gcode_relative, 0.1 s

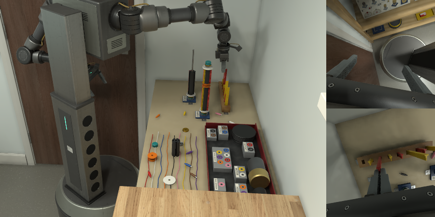R 610 -427 927, 5 -7 -100, -79 -61 0, 3. L 134 105 808, 30 -34 -89, -95 -18 -25, 110. Base. Camera -1005 -1365 1814, 64 55 -53, 66 -76 1

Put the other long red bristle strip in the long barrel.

T1 G91 G1 X-0.4 Y0.2 Z5.2 A0.0 B0.0 C0.0 S0.0
